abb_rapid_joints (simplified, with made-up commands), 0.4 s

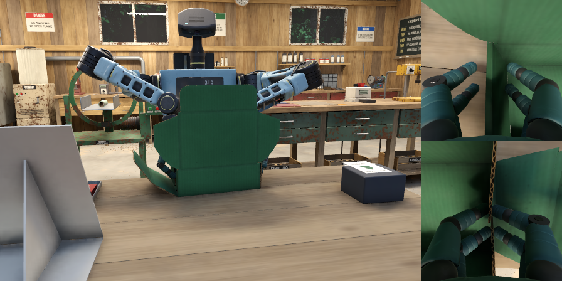R joints 116 34 -127 110 -89 57 -23, 485 -132 36, 23 2 -97, 9 -100 0, 0, tips 18 -9 130, 19 6 123, -19 9 124, -19 -7 125. L joints 103 36 -119 125 -140 74 18, 505 112 54, 70 5 -71, 8 -100 1, 40, tips 18 28 131, 19 -28 131, -19 -27 131, -19 28 131. Torso joints 604. Base. Camera 1435 -177 334, -97 16 -20, 17 99 -1
T_ROB_R: MoveAbsJ [116.3,34.5,-127.5,110.0,-89.2,57.4,-23.2], v10, fine, tool0;
T_ROB_R: g_MoveTo 0.0;
T_ROB_R: Set_thumb [17.9,-9.4,130.2];
T_ROB_R: Set_index [18.6,5.7,122.8];
T_ROB_R: Set_middle [-18.6,9.1,124.4];
T_ROB_R: Set_ring [-18.6,-6.9,125.3];
T_ROB_L: MoveAbsJ [103.2,35.9,-118.9,124.6,-140.2,74.4,18.1], v10, fine, tool0;
T_ROB_L: g_MoveTo 40.1;
T_ROB_L: Set_thumb [18.2,28.4,130.9];
T_ROB_L: Set_index [18.6,-28.0,130.8];
T_ROB_L: Set_middle [-18.6,-27.4,131.1];
T_ROB_L: Set_ring [-18.6,28.4,131.3];
Set_torso [603.9];
Set_base [0.0,0.0,0.0];

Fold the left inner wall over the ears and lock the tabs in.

T_ROB_R: MoveAbsJ [116.1,34.3,-127.5,109.9,-89.3,57.3,-23.2], v10, fine, tool0;
T_ROB_R: Set_thumb [17.8,-5.6,128.9];
T_ROB_R: Set_index [18.6,1.9,120.9];
T_ROB_R: Set_middle [-18.6,6.6,123.4];
T_ROB_R: Set_ring [-18.6,-4.5,124.4];
T_ROB_L: MoveAbsJ [102.9,35.2,-119.2,124.0,-139.9,75.1,18.3], v10, fine, tool0;
T_ROB_L: g_MoveTo 31.0;
T_ROB_L: Set_thumb [18.2,23.4,131.0];
T_ROB_L: Set_index [18.6,-23.0,130.8];
T_ROB_L: Set_middle [-18.6,-22.5,131.1];
T_ROB_L: Set_ring [-18.6,26.6,131.2];
